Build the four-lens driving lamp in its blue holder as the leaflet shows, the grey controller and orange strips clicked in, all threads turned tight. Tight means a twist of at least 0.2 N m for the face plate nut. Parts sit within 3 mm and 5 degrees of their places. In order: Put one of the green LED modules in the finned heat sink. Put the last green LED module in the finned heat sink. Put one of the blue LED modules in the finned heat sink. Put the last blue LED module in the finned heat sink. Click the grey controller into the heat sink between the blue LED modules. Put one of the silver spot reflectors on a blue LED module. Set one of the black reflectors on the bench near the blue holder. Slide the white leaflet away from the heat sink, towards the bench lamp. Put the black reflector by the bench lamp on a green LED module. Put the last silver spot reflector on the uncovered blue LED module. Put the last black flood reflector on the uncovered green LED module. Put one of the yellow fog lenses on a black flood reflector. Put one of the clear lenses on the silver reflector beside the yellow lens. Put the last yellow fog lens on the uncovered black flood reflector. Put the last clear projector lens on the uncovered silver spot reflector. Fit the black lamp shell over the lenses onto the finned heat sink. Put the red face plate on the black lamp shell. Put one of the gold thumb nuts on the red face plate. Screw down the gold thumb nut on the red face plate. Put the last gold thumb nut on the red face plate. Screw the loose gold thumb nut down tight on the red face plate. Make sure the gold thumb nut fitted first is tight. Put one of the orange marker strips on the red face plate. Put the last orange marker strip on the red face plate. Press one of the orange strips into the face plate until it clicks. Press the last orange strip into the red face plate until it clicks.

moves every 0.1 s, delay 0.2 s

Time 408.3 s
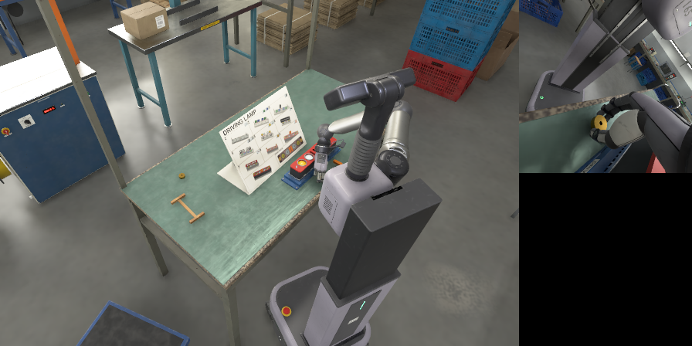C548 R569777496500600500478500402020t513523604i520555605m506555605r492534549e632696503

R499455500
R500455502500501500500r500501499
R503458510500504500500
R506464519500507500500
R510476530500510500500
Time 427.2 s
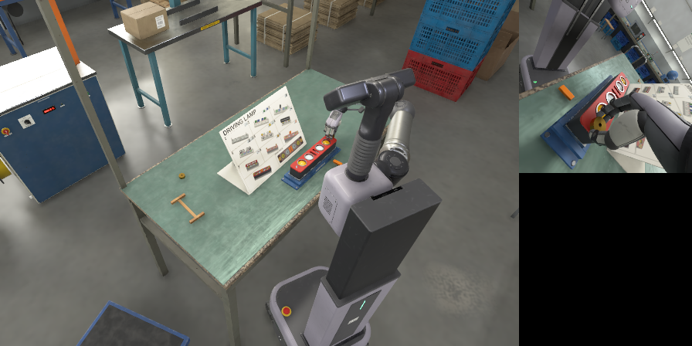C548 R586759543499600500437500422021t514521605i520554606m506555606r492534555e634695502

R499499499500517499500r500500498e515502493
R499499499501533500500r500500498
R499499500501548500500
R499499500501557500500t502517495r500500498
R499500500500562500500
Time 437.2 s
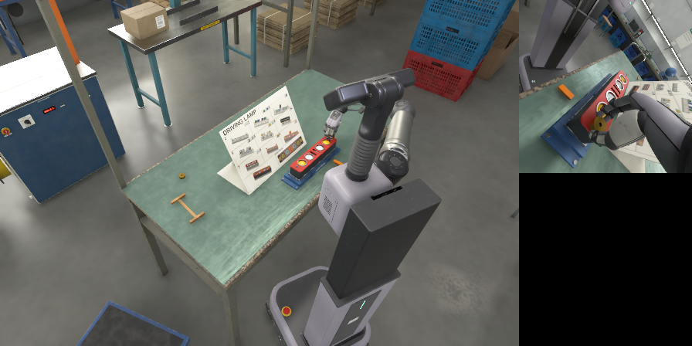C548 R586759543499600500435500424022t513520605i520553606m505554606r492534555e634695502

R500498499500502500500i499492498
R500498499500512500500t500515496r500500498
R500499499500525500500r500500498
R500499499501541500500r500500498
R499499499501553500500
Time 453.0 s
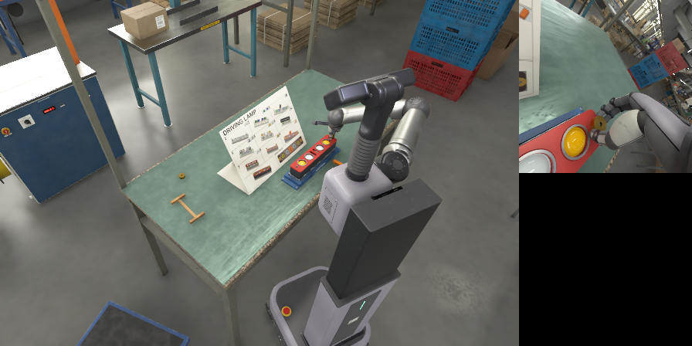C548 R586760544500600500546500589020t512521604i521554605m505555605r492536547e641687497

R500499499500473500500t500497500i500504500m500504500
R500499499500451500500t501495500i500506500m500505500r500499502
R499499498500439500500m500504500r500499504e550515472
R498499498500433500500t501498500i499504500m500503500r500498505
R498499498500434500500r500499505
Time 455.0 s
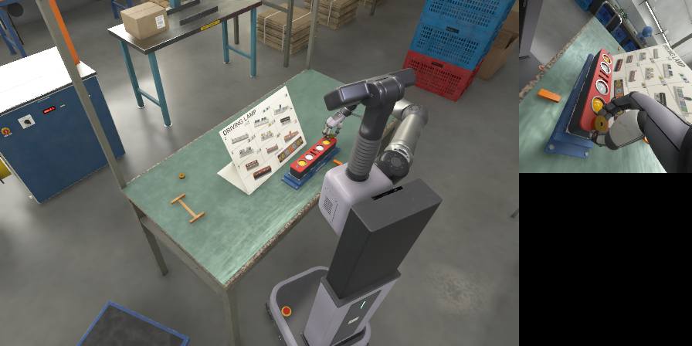C548 R586760543501600500413501451025t513520604i520558605m505559605r492534556e643696498

R500499499i500495500m500495500
Rt499506498i500499499m500499499
Rt500514497i499497499m500498499r500500498
Rt500519495i499494498m500495497
Ri499493498r500500497
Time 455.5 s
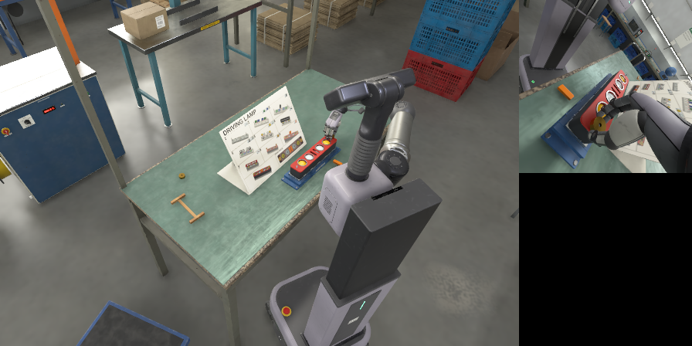C548 R585759543500600500434500425022t514519605i520554606m505554606r492534556e634696502

R499499499500502500500i499492497m500493497
R499499499500512500500r500500498
R499499499501526500500i499492498r500500498
R500499500501543500500r500500498
R500499500501556500500
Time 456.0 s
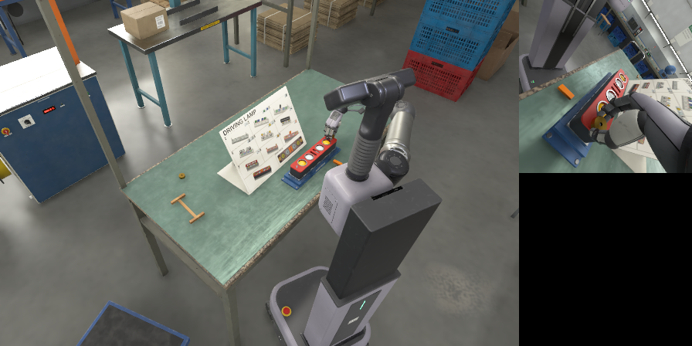C548 R586760543500600500431500427020t514522604i520554605m505555605r492534552e635696502

R499499500500563500500m499492497r500500498e546501468
R499500500500565500500
R499499500501561501500
R499499501501555501500t502515496r500501498
R499499501501549501500
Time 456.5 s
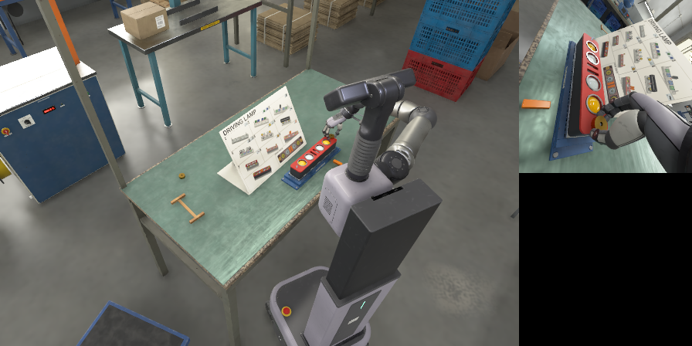C548 R586760543502600500400502497020t513523604i520554605m505556605r492534549e652695491

R500499501501544501500e510499489
R500500500501543500500
R500500500500543500500r499501499
R500499501500547500500
R500499501501551500500
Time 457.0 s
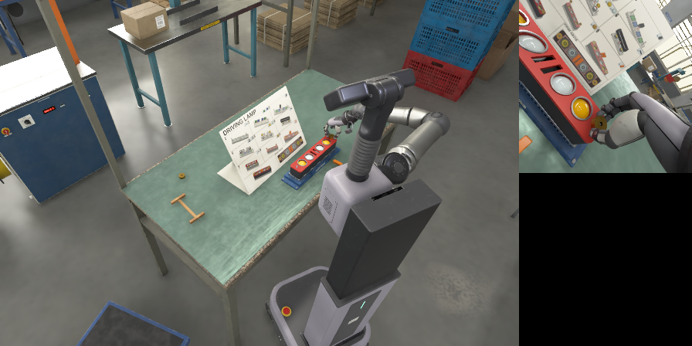C548 R586760543501600500424501565020t514523604i520554606m505555605r492535547e659695484

R501499501501557500500e480490518
R501499501501562500500
R501499501501566500500
R501499500502566500500t501512497i499493498m500494498
R501499500502558500500t500504499i499498499m500498499
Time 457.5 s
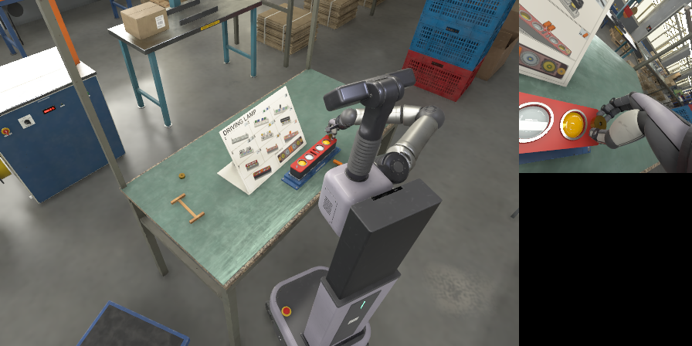C548 R586760544500600499491501600020t514522604i520554606m505555605r491536547e653690489

R501499500501544500500t499500500i500501500m500501500
R500499499500516500500t500499500i500503500m500503500
R500499499500488500500t500499499i500505500m500505500
R499500499500461500500t501498499i500505500m500505500e532507484
R499499499500444500500t500496499i500507500m500505500r500499504
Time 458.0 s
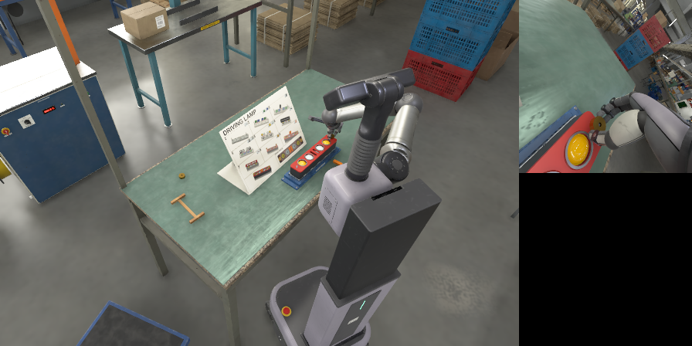C548 R586760544500600500561500579024t513519605i520555605m505556605r491536547e636685499

R499499498500435500500t499496500i500505500
R498499498500433500500t499498500r500500505
R498499498500437500500t499500500r500499505
R498499499501442500500t499501500
R498499499501448501500r501499503e515512487
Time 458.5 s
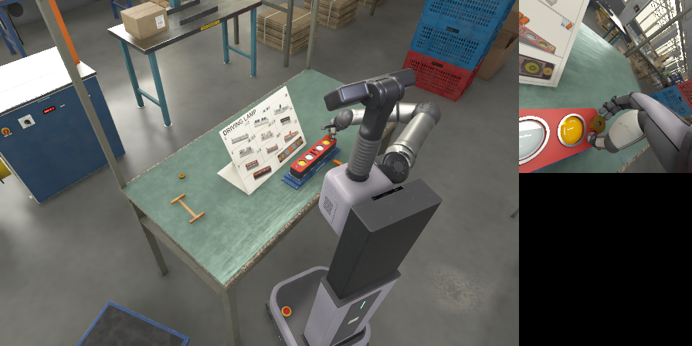C548 R586760544500600499491501600035t513515604i520563605m505562605r491535551e652690489

R499499500501453501500
R499499500500457501500i500499500
R499498500500458501500
R499498499500456500500
R499499499500451500500
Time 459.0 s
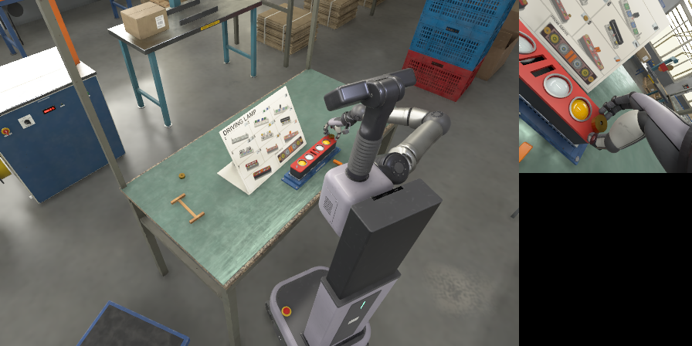C548 R586760543501600500424501565034t513516604i520563605m505562605r492534555e659694484

R499499499500445500500
R498499499500439501500t500504500i500496500m500497500
R498499498500434502500i500495500m500496500e461505531
R498499497499434501500t500504500i500501500m500496500
R499499498499442501500t500504500i500503500m500496500
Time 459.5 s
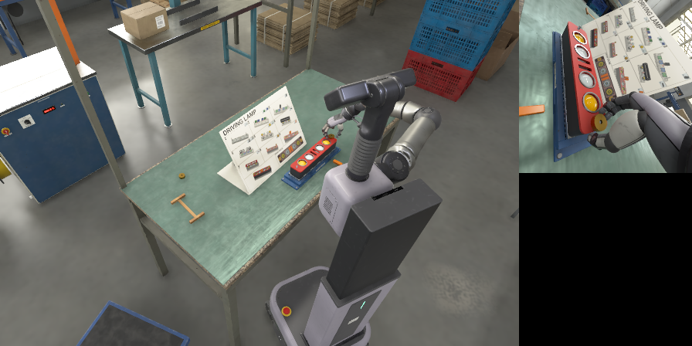C548 R586760544502600500400502496033t513516604i520562605m505562605r492534555e651694491

R499499499500454500500m500496500
R499499499500471500500t500503500m500496500
Rt499500500i500499500m501500500
Rt500505499i499497499m500499499
Rt501509498i499495499m500497499r500500497
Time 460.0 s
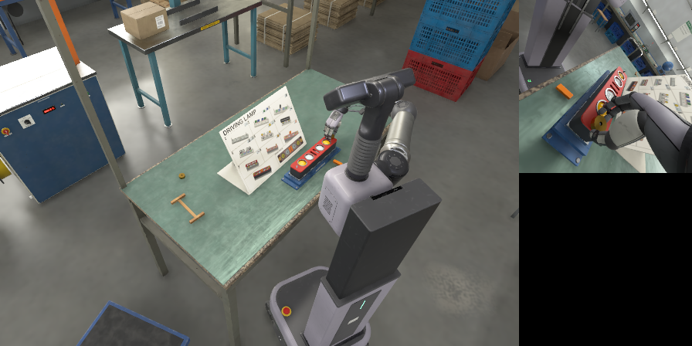C548 R586760544500600500433500426026t513521604i520562605m505556605r492534555e635696502

Rt501511497i499495499m500496498
R500499498500502500500t501511497i500495499m500495498
R499499498500512500500t501512497m500494498r500500498
R499499497501526500500t501513497i500496500m500493498r500500498
R499499497501544500500r500500498
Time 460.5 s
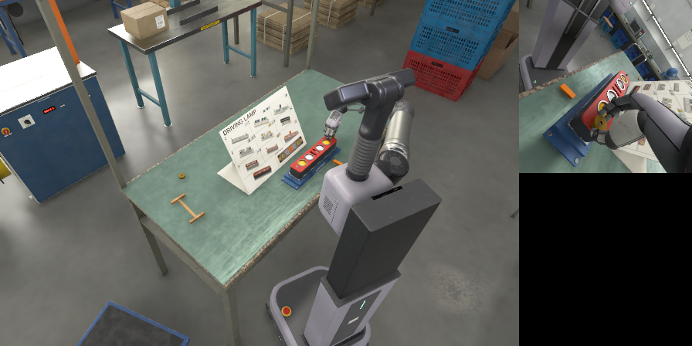C548 R586760544500600500435500424021t513523604i519557604m505556605r492534552e634696502

R500499498501557500500t501514496r500500498e547500472
R500499498500565500500r500500498
R499499499500566501500r500500498
R499499499500562501500t503513496m500492497r500501498
R498499499501556502500
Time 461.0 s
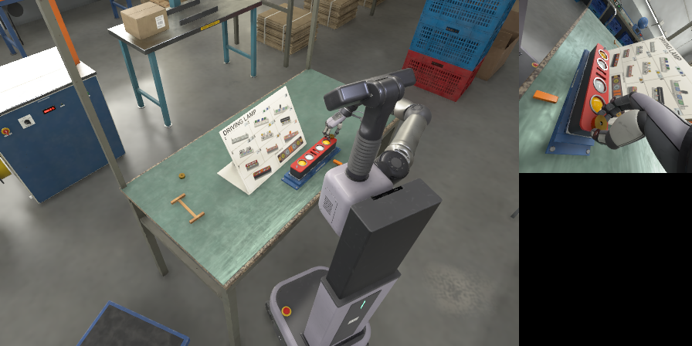C548 R586760543502600500403502477020t512524604i520556605m505556605r492534549e648695494

R498499499501549501500e517500483
R498499499501545501500
R499499499501542500500r499501499
R499499500501542500500
R499499500501546500500
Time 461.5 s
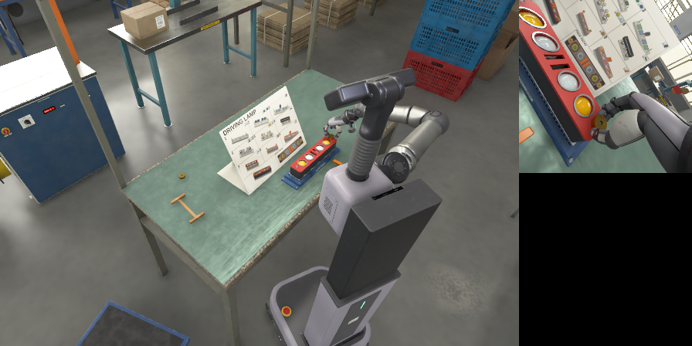C548 R586760543501600500417501555020t513524604i520557605m506556605r492535547e658694485

R499499500501550500500
R499499501501557501500
R500499501501563501500
R500499501501567500500
R500499501501567500500t500509498m499494498
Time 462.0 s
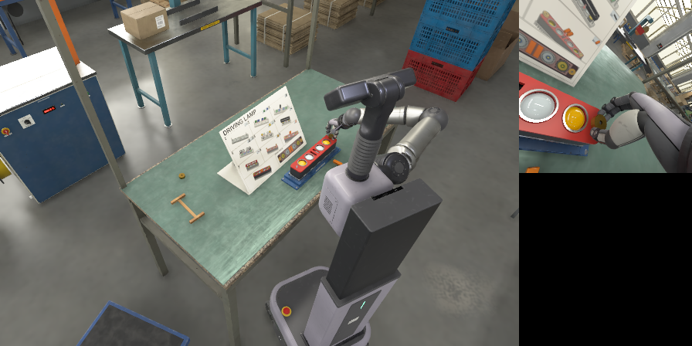C548 R586760543501600499472501596020t514524604i520557605m506556605r491536547e655690487

R500499501501558500500t500503500i500499500m500498500e453490525
R500499500501545500500t499500500i500501500m500501500
R500499499500517500500t501499499i500503500m500503500
R499499500500490500500t502499499i500505500m500505500
R499499500500464500500t502498500i500505500m500505500
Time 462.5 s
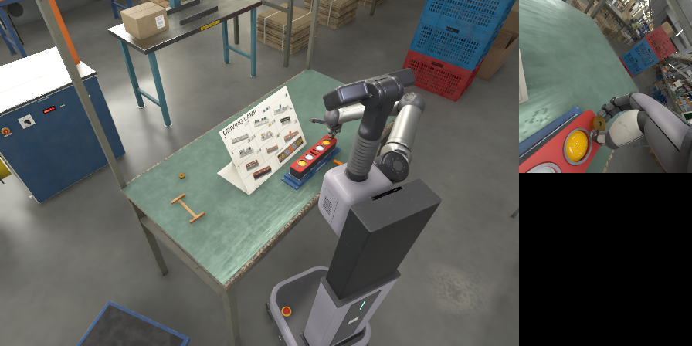C548 R586760544500600500557500582022t512521605i520556605m506555605r491536547e637684498

R499499499500448500500t502498500i500503500e543511478
R499500498500440500500
R499500498500438500500t500499500m500501500r500499501
R498499498500440500500t499499500m500501500r500499504
R498499499500444500500i500501500r501498505
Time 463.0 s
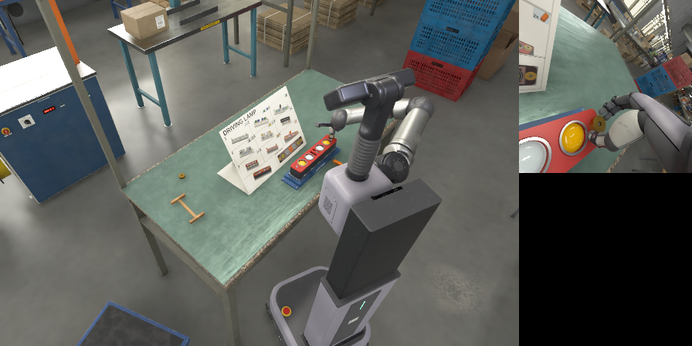C548 R586760544500600500515500599031t514518604i520562605m506561605r491536547e647686493

R499499499500450500500t499499500m500501500r501498505e518514485
R499499500500455501500r500499505
R499499500500460501500
R499499500501462501500
R500499499501462500500
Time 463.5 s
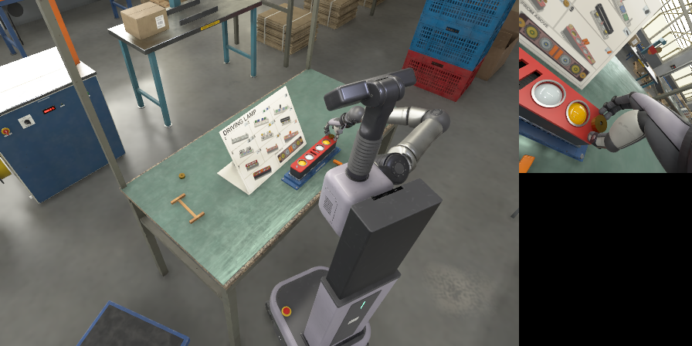C548 R586760543501600499438501579033t513517604i520563605m506562605r492533553e658693484

R500499499500459500500t500503500i500497500m500496500r500500501
R500499499500454500500t500504500i500496500
R498499499500450500500i500496500m500496500
R497499498500453501500t500503500i500496500
R497498498500460501500t500503500i500496500m500501500
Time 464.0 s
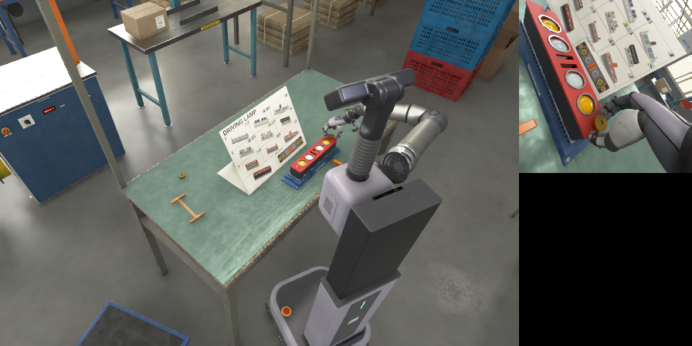C548 R586760543501600500405501531029t513519604i520560605m506560605r491534555e656694487

R499499498500474501500i500501500
Rt500501500i500501500m500499500
R499499499t500507498i500498499m500495499r500500498
R499499499500499500500t501513497i499494499m500492498
Rt501514496i499493499r500500497
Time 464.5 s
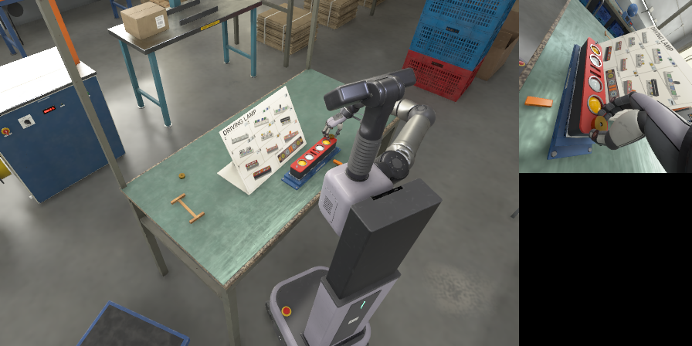C548 R586760543500600500402500479025t513521604i520558605m506559605r491534556e649694493

Rt501514496m499493498
R499499499500501500500t501517495i499493498m499492497r500500498
R499499499500508500500t501520493i499491497m499490496r500500498
R499499500500515500500t501521493r500500498
R499499500500520500500m500490497r500500498
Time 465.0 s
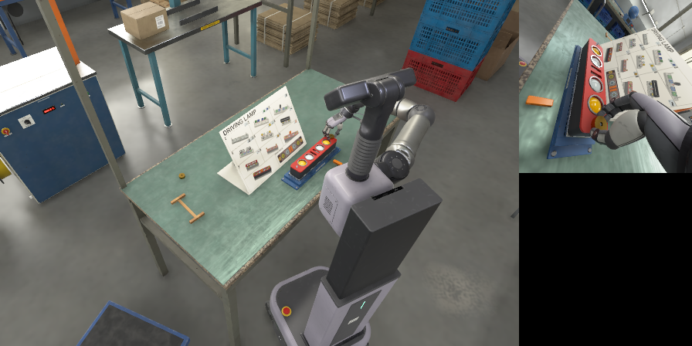C548 R586760543500600500402500479020t513523604i519554605m505556605r491534552e648694494

R498499500500522500500t502521493r500501498e513501489
R498499501501522500500
R498499501501521500500
R499499501500515500500m500490496r500501498
hold
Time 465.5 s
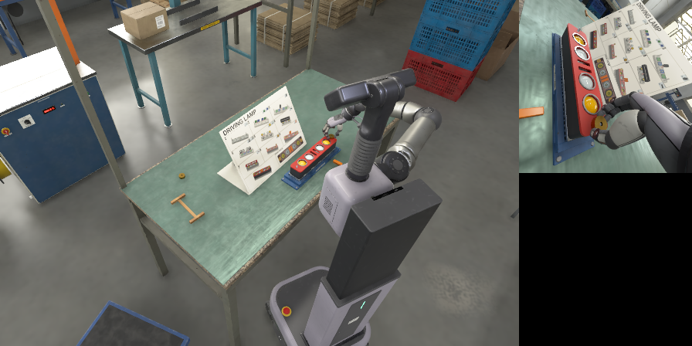C548 R586760543500600500400500508019t513523604i520554605m505556605r491535549e653694490

hold
hold
hold
R499500500501517499500
R499500501501533499500e504480491
R500500500501539500500e499469492
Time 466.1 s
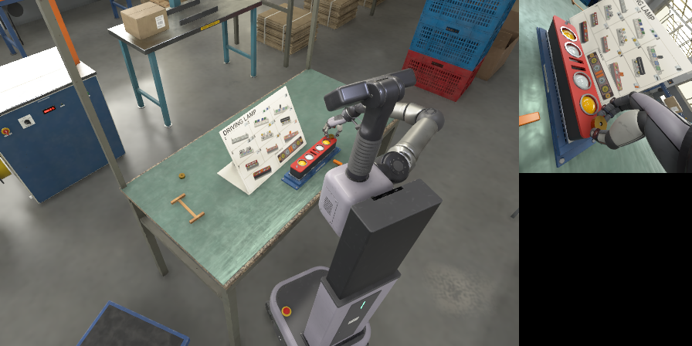C548 R586760543500600500402500518019t513523604i520554605m505556605r491535547e655694488

R500499501500527500500
hold
R500500501500504500500
hold
hold
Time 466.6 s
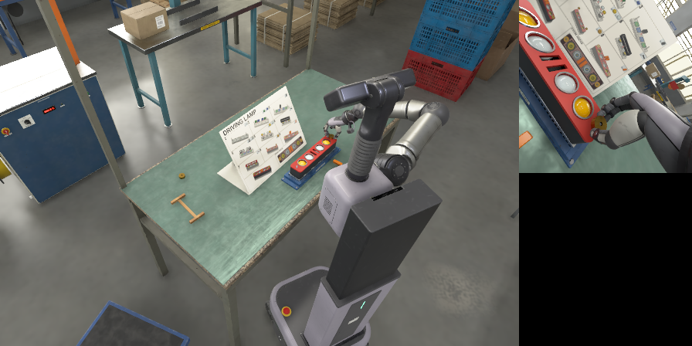C548 R586760543500600500416500555019t513523604i520554604m505556605r491535547e655685486

hold
R500500501500510500500t503523491i498490497m499489496r500501500
R500500501500519500500t503525491i498489497e479464502
R500499501500524500500t503525490m499488495
R501499501500517500500
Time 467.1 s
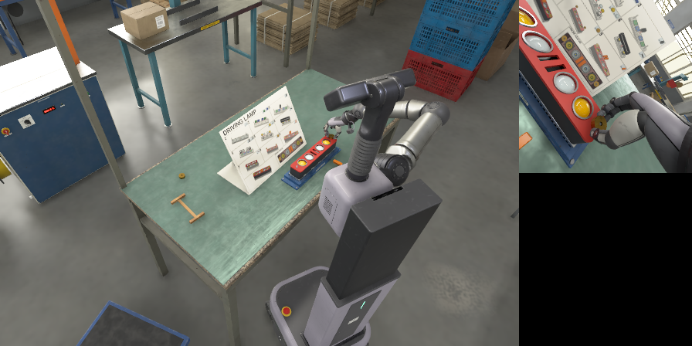C548 R586760543500600500418500557019t513523604i520554605m505556605r491536547e654684486

hold
R501500501
R501500501500501499500
R500500501
hold
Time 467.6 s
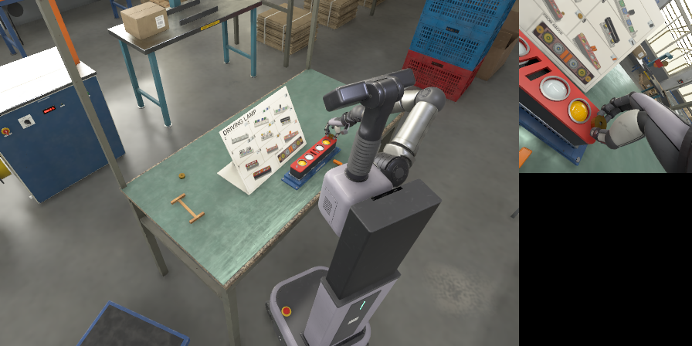C548 R586760543499600501432499573018t513524604i520555605m504555605r491536547e646671486

hold
R500500500499509499500e501502501
R500500500499518499500
R501500501500524499500
R501500501501519500500
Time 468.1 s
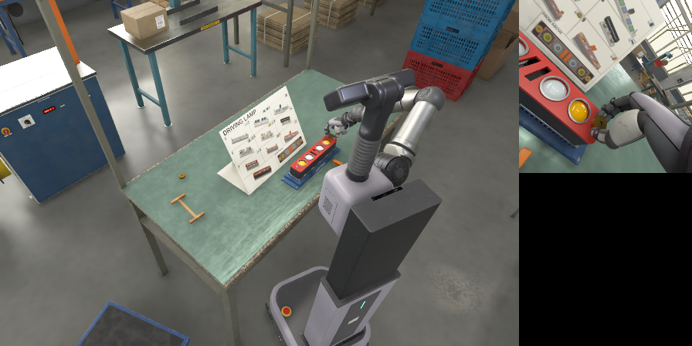C548 R586760543500600500434500575018t513524604i520555605m504555605r491536547e645671486

Ri498487495
hold
hold
hold
R501500501499515499500
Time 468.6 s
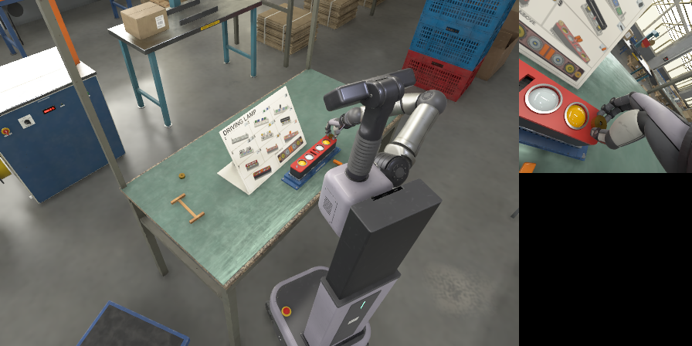C548 R586760543500600500452499587018t513524604i520554605m504555605r491536547e648674487

R501500501500526500500
R501499501500525500500
hold
hold
hold
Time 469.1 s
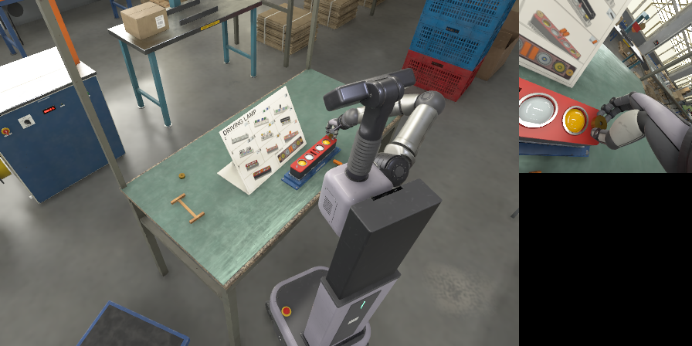C548 R585760543500600500471500596018t512524604i521554605m504555605r491536547e648676488

hold
R502500501500511499500
R502500501500519499500
R502500501500518499500
hold
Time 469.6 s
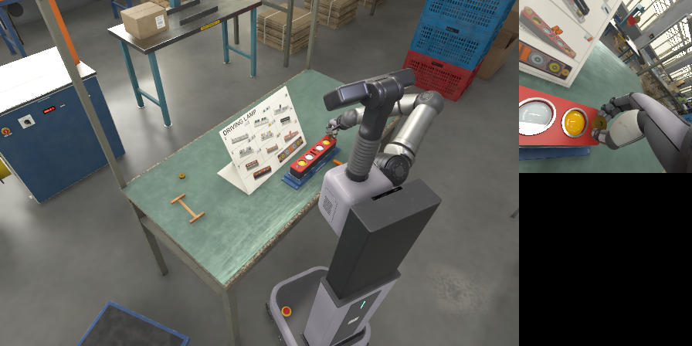C548 R585760543499600500476500597018t512524604i521554605m504555605r491536547e647676488

hold
Rt507525490
hold
hold
Rt503513496i498494498m500494498
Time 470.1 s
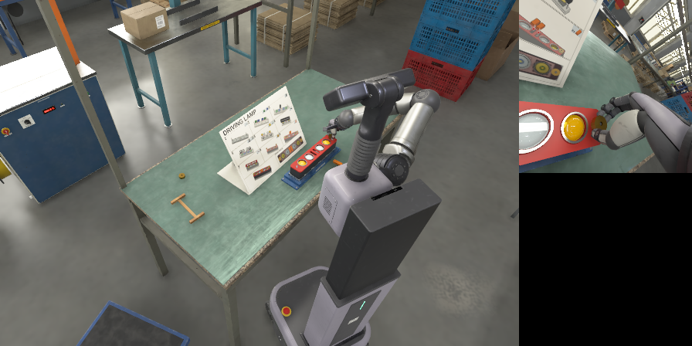C548 R585760543500600500491500600018t511524604i521554604m504555605r491536547e644675490

R502499500t499500500i500499500m500500501
Rt499499500i500501500m500502500
Rt500498500i500503500m500503500
Rt500497500i500504500m500504500
Rt500494500i500506500m500505500r500499502
Rt501495500i499506500r500498505
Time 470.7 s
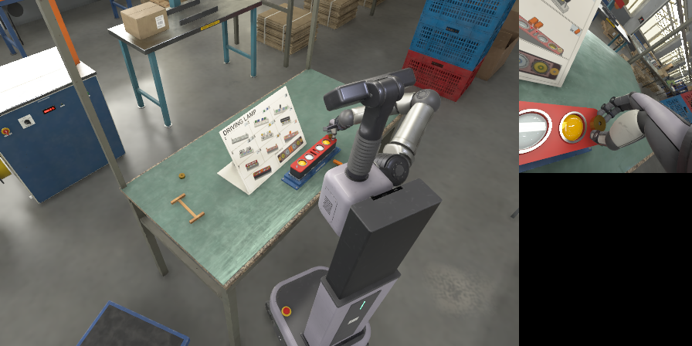C548 R586760544500600500492500600023t511521604i521556605m504557605r491536547e645675490

Rt501497500i499503500m501502500r500498506
Rm501501500r500499505
Rt501500500r500500503
Rr500500502
hold
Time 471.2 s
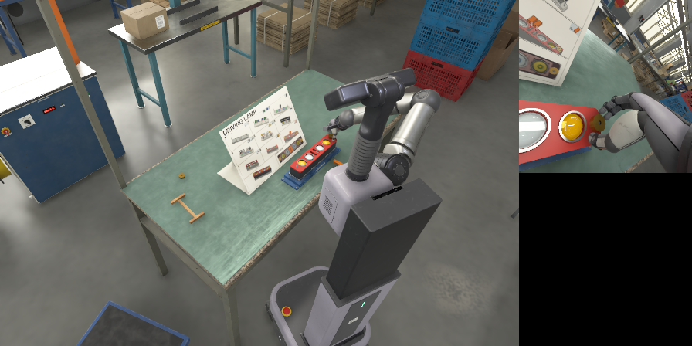C548 R586760544500600500492500600034t512516604i520562605m505562605r491534553e645675490

R498499499500494500500
R498499499500482500500
R498500499500468500500
R499500498499456500500
R499500498499455500500e496484493
R499498499500462500500
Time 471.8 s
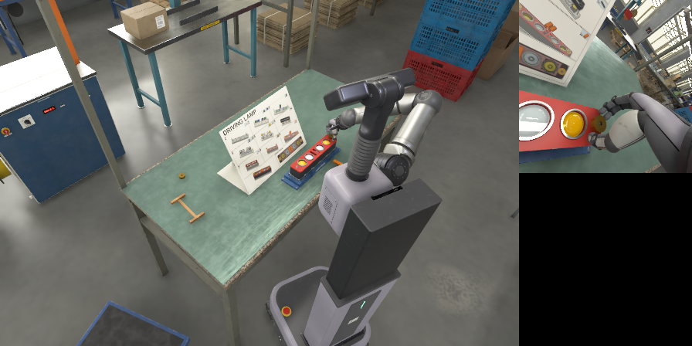C548 R586760543500600500475500597034t513516604i520562605m505562605r491534555e647676488

R498498501502470500500
R498498502502472500500
R499499500501472501500
R501500499499473501500
R501499498500478501500
